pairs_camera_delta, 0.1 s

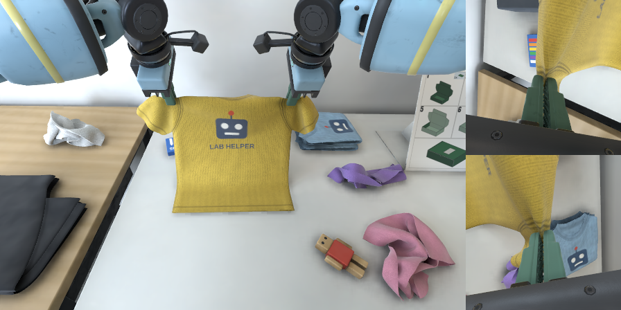R 134 -129 521, 0 40 92, -1 -92 40, 4. L -142 -130 520, -1 41 91, 0 91 -41, 3. Base. Head 0 43. Camera 1267, 0 -73 -68

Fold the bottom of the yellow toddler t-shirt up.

R: position x=+0 y=-25 z=-17 rotation rx=+4.0 ry=+0.0 rz=+0.0 grip=-4 | L: position x=+0 y=-25 z=-16 rotation rx=+4.1 ry=+0.0 rz=+0.0 grip=-3 | base forward=+0 left=+0 turn_left=+0.0 | head pan=-0.1 tilt=+0.0
